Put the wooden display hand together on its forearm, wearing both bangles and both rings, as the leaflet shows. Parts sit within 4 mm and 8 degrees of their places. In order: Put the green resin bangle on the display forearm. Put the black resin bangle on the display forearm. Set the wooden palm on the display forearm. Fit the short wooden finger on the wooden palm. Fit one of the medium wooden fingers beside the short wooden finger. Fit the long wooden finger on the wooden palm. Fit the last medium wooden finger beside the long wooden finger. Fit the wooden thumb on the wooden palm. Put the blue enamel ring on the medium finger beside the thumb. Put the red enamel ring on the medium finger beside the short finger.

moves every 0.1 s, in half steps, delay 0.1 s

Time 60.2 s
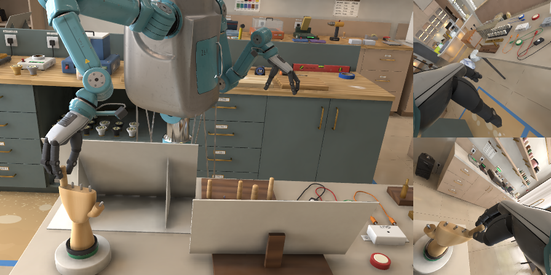C523 R428609447491599490443487419012t516534624i525562626m507559625e412515513 L586603623500600500408500538096t515512623i521394624m504394625e533609669

R533440508502476500500i499506500
R557440513502470500500t499494500
R581448516504466500500
R597462518504466500500
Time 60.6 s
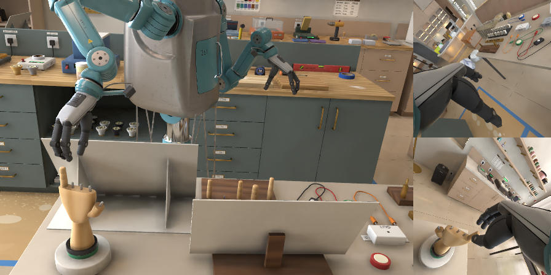C523 R439596450493599490461488409027t515526624i524568626m507568625e412506519 L586603623500600500408500538096t515512623i521394624m504394625e533609669

R603476518504466500500
R607486519504466500500
R609492517504468498500
R609496517504468498500
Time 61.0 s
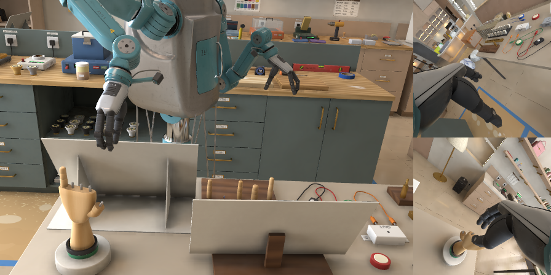C523 R461592454495599491484490402027t515526624i524569626m507568625e415506514 L586603623500600500408500538096t515512623i521394624m504394625e533609669

R609500519502468500500
R608504521502468500500
R608506523504470498500
R606510525504470498500
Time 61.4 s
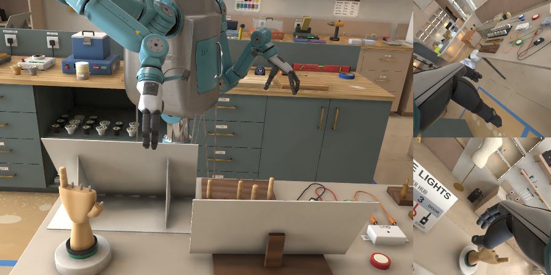C523 R484593458497600493507493401027t515526624i524569626m507568625e422511505 L586603623500600500408500538096t515512623i521394624m504394625e533609669

R606514527502468500500
R605516531502468500500
R603520534504468498500
R598524540504468498500
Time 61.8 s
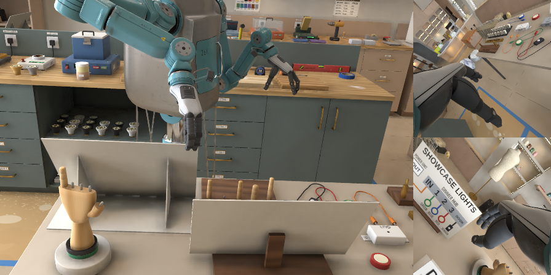C523 R506596465498600494530495405027t515526624i524569626m507568625e431521494 L586603623500600500408500538096t515512623i521394624m504394625e533609669

R593530547502466500500
R584536556502466500500
R575542567502466498500
R557548577504466498500
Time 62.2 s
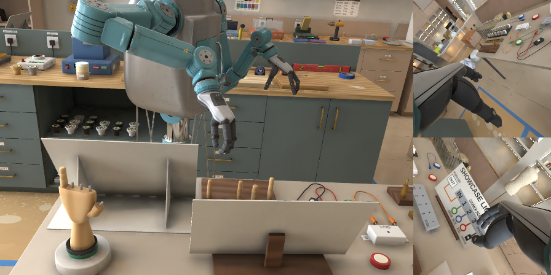C523 R524604477499600496552497415027t515526624i524569626m507568625e442533488 L586603623500600500408500538096t515512623i521394624m504394625e533609669

R538556583504464500500
R518560587502464500500
R500562589502466498500
R484564587504468498500
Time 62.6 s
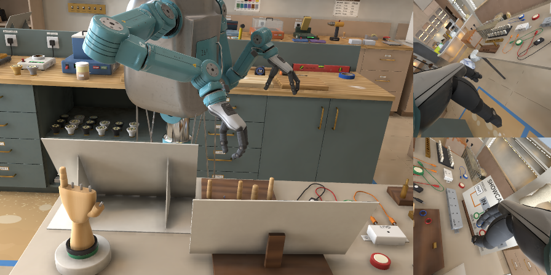C523 R529616494500600497572498430027t515526624i524569626m507568625e447541486 L586603623500600500408500538096t515512623i521394624m504394625e533609669

R474566584504466500500
R466570579504468500500
R461574574504470500500
R460578564502476500500
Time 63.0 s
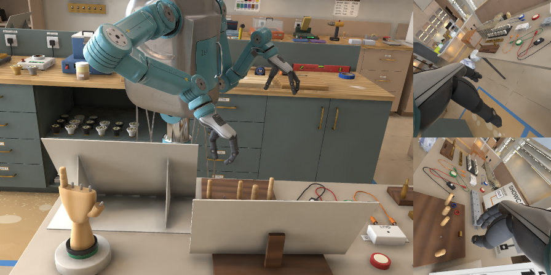C523 R522630511500600500586500449027t515526624i524569626m507568625e448547487 L586603623500600500408500538096t515512623i521394624m504394625e533609669

R466580550502484500500
R476572535
R486558518500498500500e515536506
R495536505
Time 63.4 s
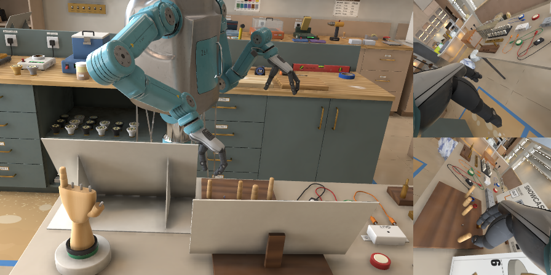C523 R516645519500600500589500455027t515526624i524569626m507568625e450556488 L586603623500600500408500538096t515512623i521394624m504394625e533609669

R500516500
hold
hold
hold
hold
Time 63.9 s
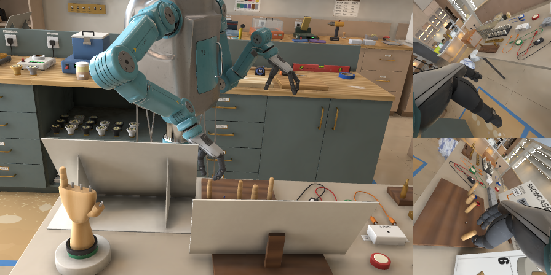C523 R516647519500600500589500455027t515526624i524569626m507568625e451558489 L586603623500600500408500538096t515512623i521394624m504394625e533609669

hold
R500498498
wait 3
R502516498t500501500i500499500m500499500
R504532497
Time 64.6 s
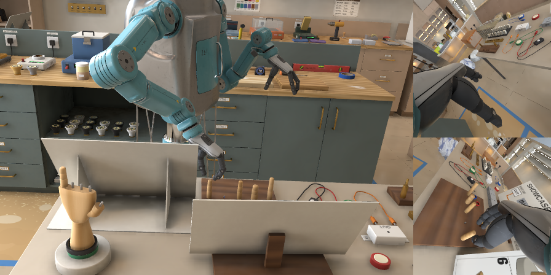C523 R516647519500600500589500455027t515526624i524569626m507568625e450557489 L586603623500600500408500538096t515512623i521394624m504394625e533609669

R502544498
R500548500
R500542500
R500532500
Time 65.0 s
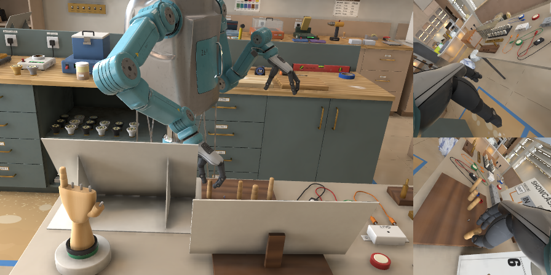C523 R517655519500600500589500455026t515526624i524568626m507567625e452563490 L586603623500600500408500538096t515512623i521394624m504394625e533609669

R500518500
hold
hold
hold
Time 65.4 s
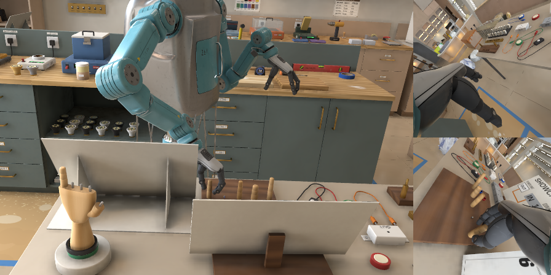C523 R517660519500600500589500455026t515527624i524568626m507567625e453565491 L586603623500600500408500538096t515512623i521394624m504394625e533609669

Rt500504500i500494500m500496500
hold
Rt500504500i500494500m500496500
Rt500504500i500494499m500496500
Rt500504500i500494500m500496500
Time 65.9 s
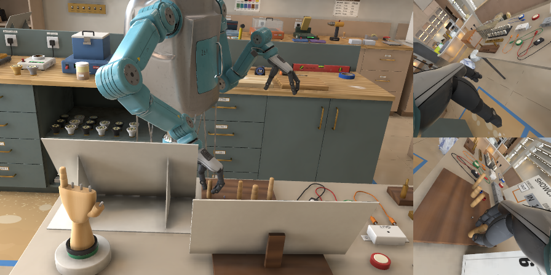C523 R517660519500600500589500455016t515531624i524561626m507563625e453565491 L586603623500600500408500538096t515512623i521394624m504394625e533609669

Rt500504500i500495500m500495500
Rt500499500i500501500m500495500
Rm500495500
Ri499501499m500495500
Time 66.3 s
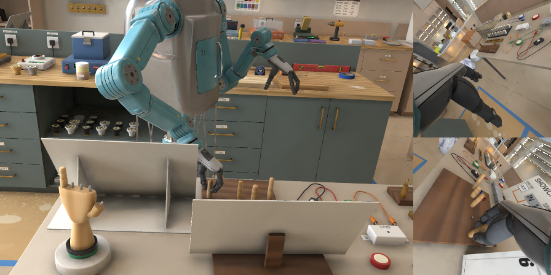C523 R517660519500600500589500455011t515531625i524559626m507556625e453565491 L586603623500600500408500538096t515512623i521394624m504394625e533609669

Rm500495500
Rt500503500i500499500m499500500
Rt500507499i500497500m499499499
Rt500508498i500497499
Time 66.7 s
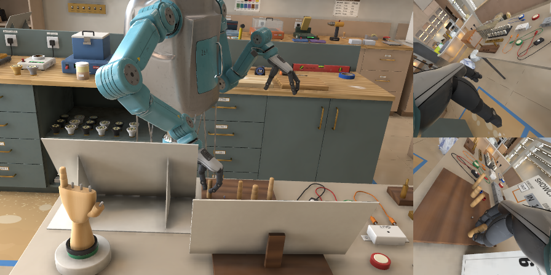C523 R517660519500600500589500455009t515532625i524559626m506554625e453565491 L586603623500600500408500538096t515512623i521394624m504394625e533609669

Rt501506498i499496499
R500492500t501506498i499495498
R500478498t501506498i499494498m500498498
R501462490500506500500t501507498m500497498
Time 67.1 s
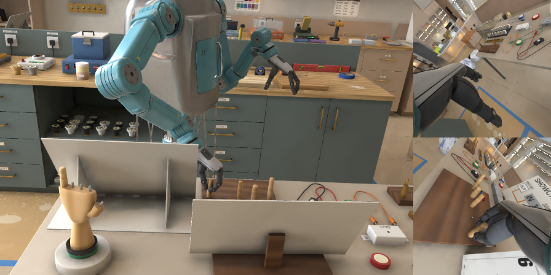C523 R517658519500600500589500455007t515534624i524559625m506553624e453564491 L586603623500600500408500538096t515512623i521394624m504394625e533609669

R501454476500512500500t502508498i499494498
R505446456500520500500m500499500
R512434437500528500500i498493498
R517426425500534500500
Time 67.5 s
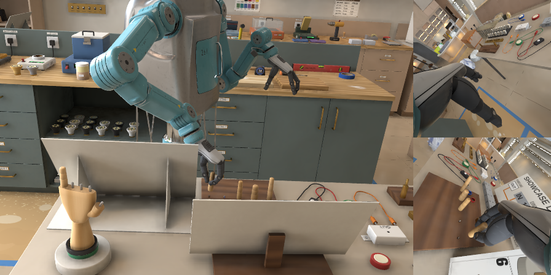C523 R518646510500600500582500443006t514535624i524559625m506552624e450555488 L586603623500600500408500538096t515512623i521394624m504394625e533609669

R519424422500538500500
R518424420500538500500
R516426419500538500500
R508426416500538502500
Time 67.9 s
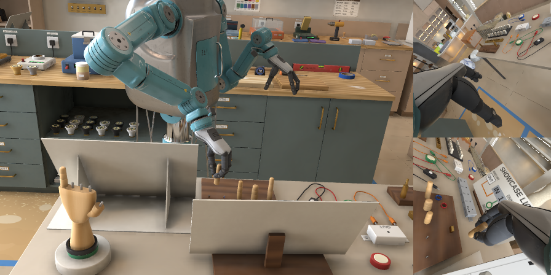C523 R522630494500600501564500423006t514535624i524559626m506552624e448545487 L586603623500600500408500538096t515512623i521394624m504394625e533609669

R498426415500538502500
R482428417498536500500
R467430422498536500500
R452434426500534500500
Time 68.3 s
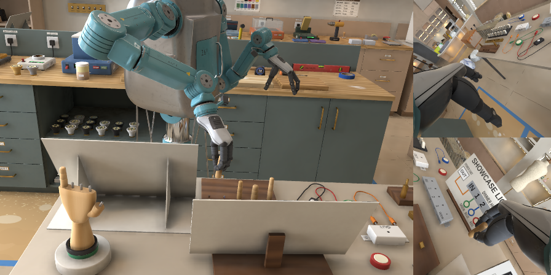C523 R520617478500600500544500410006t514535624i524559626m506552624e445538487 L586603623500600500408500538096t515512623i521394624m504394625e533609669

R438440430500534500500
R425448437500532500500e450442528
R416454444500530500500
R409460451500528502500
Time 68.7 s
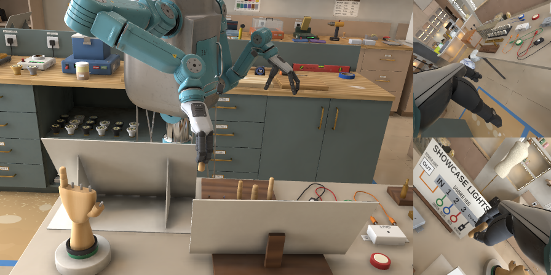C523 R504604463500600501519500402006t514535624i524559626m506552624e433522493 L586603623500600500408500538096t515512623i521394624m504394625e533609669

R403464456500526502500t503507498i498492497m500500501
R400470460500524500500
R398474464500524500500
R395478467500524502500
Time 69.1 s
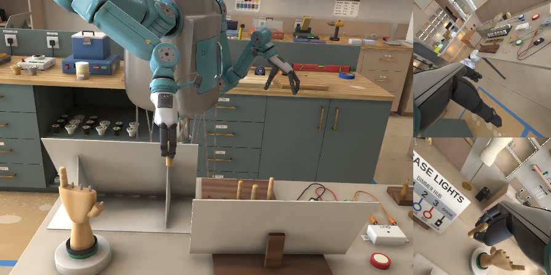C523 R483597454500600501501501400006t515534624i523559625m506552625e425511502 L586603623500600500408500538096t515512623i521394624m504394625e533609669

R393482471500522502500
R390488473498520500500
R390492475500520500500
R390496477500520500500t503509498i499491497
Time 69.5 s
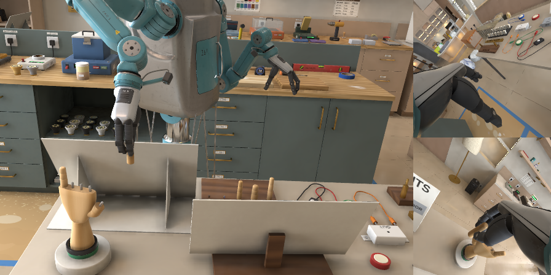C523 R460594448500600500485500401006t515534624i523559625m506552625e419503512 L586603623500600500408500538096t515512623i521394624m504394625e533609669

R392504479500522502500t503510497m500499499
R395514481500518502500t503512497i498490497
R403526482500510500500i498490496
R425534487500504500500i498489496m500498500
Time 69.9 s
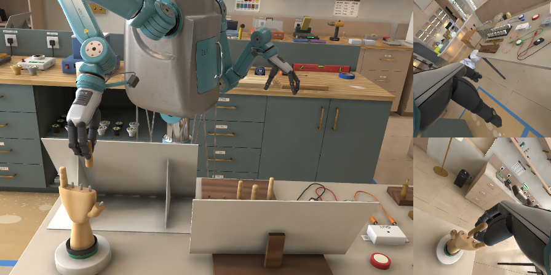C523 R438597444500600500473500404005t515535624i524559626m506551624e416502516 L586603623500600500408500538096t515512623i521394624m504394625e533609669

R455538493
R480530498
hold
hold
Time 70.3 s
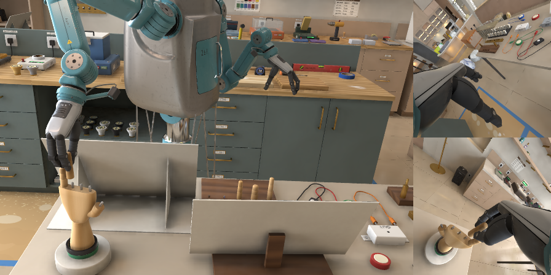C523 R432603443500600500473500404004t515535624i525558626m506550625e415505515 L586603623500600500408500538096t515512623i521394624m504394625e533609669

hold
R500502502498500500500
R500506504496500500500
R499510508494502499500
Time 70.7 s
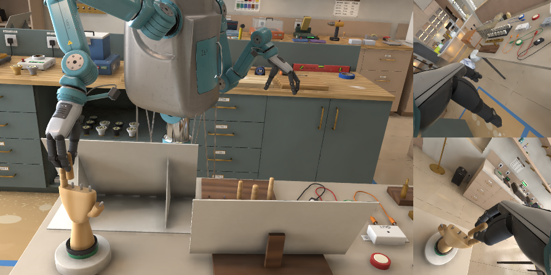C523 R432603444500600499473499404004t515535624i525558626m506550625e414506516 L586603623500600500408500538096t515512623i521394624m504394625e533609669

R501510508494502499500
R501510506494500499500
R502510504
R500512502
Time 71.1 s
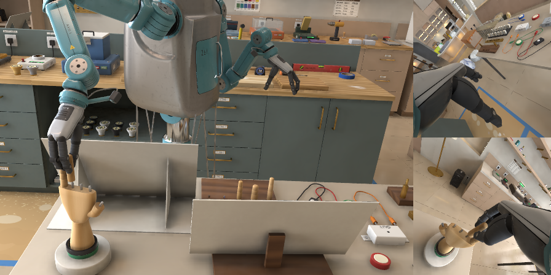C523 R432606445500600495473496404004t515535624i525558626m506550625e411510517 L586603623500600500408500538096t515512623i521394624m504394625e533609669

R500512502t504512496i497488496m500500499
R500512502498500500500
R502512502
R502512500
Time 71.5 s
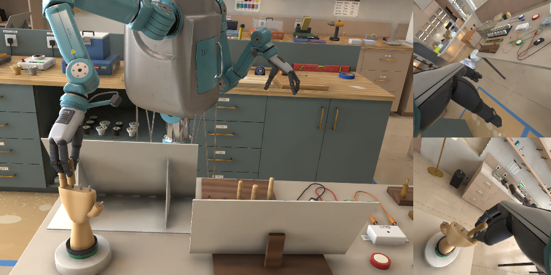C523 R432608445501600494473495404004t515535624i524559626m506551624e410511517 L586603623500600500408500538096t515512623i521394624m504394625e533609669

R500512500
R500512500
R500508500
Rm500500501
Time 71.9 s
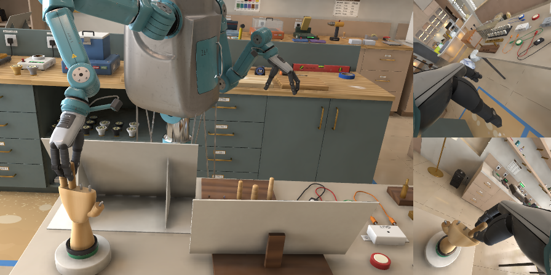C523 R432610445501600494473495404004t515535624i524559626m506551624e410513516 L586603623500600500408500538096t515512623i521394624m504394625e533609669

R500502500
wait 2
Rt503508498i498491497
R498500500t501502499i499497499
R498498500t500499500i500501500m500501500
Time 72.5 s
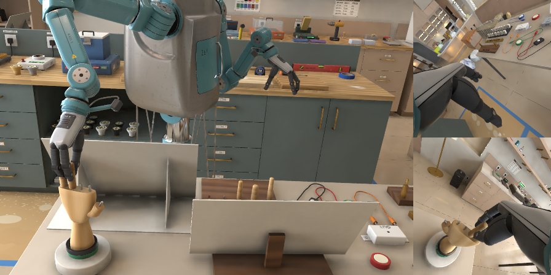C523 R432610445501600494473495404005t515535624i524559626m506551625e410514516 L586603623500600500408500538096t515512623i521394624m504394625e533609669

R500494500t500499500i500502500m500502500
R502478500500496500500t500499500i500502500m500503500
R506460501500488500500t500498500i500502500m500503500
R522440505500478502500t500494500i500505500m500509500
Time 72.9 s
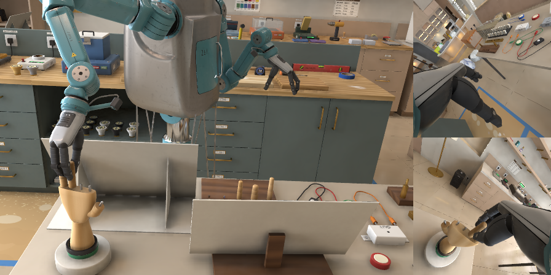C523 R432607445501600494475495403009t515533624i524561626m506553625e410510518 L586603623500600500408500538096t515512623i521394624m504394625e533609669

R539428507500470502500t500491500i500507499m500514500
R563434510502464500500t500494500
R579450513502462500500
R591466517500462500500
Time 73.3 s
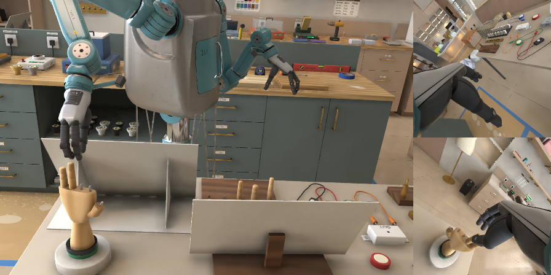C523 R442594447501600495497495400027t515525624i524568625m506567625e415498520 L586603623500600500408500538096t515512623i521394624m504394625e533609669

R592478519500462500500
R594488525502462500500
R595494529502462500500
R595500531500462500500
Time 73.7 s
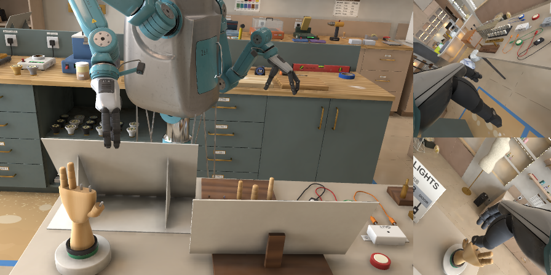C523 R462589452501600496524496403028t515525624i524569625m506568625e420495518 L586603623500600500408500538096t515512623i521394624m504394625e533609669

R593504533500462500500
R590508537500462500500
R590510539502462500500
R588514543502462500500
